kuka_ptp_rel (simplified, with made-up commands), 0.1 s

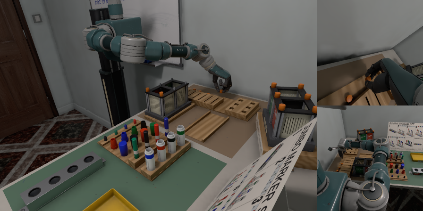R joints 89 9 -102 82 62 -51 50, 593 166 52, 1 0 -100, 82 58 1, 8, tips 15 36 125, 25 58 126, 6 59 125, -10 40 62, -21 40 56. Torso joints 646. Base. Camera 1055 -723 490, -64 62 -46, 72 69 -8

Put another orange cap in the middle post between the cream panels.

PTP_REL {A1 2.12, A2 0.29, A3 1.12, A4 0.57, A5 2.38, A6 -1.53, A7 -0.96}
GRIP(0.0)
SET_torso({t1 -1.2})
